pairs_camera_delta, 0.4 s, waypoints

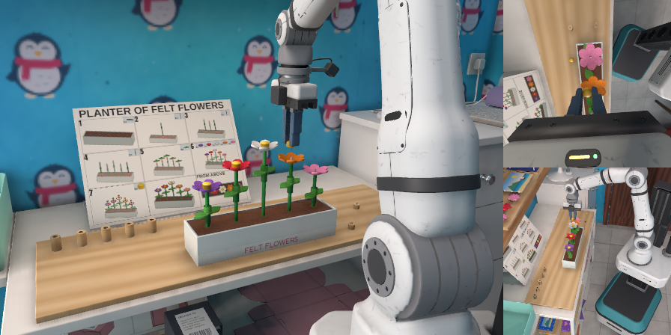R 85 -61 896, -1 95 31, 44 29 -85, 16. Base. Camera 454, 1 -95 -31

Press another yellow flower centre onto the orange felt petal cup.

position x=+1 y=+17 z=-9 grip=-16 | base forward=+0 left=+0 turn_left=+0.0
